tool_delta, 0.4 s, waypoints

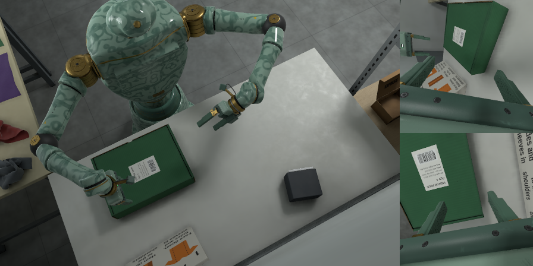R -331 1200 255, 19 98 8, 41 -1 -91, 76. L -21 1184 505, -76 54 -36, 49 84 22, 110. Base. Camera 2210, -4 93 37, 100 5 0

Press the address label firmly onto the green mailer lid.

R454466462501500500520 L500500500500500500500 B500500500
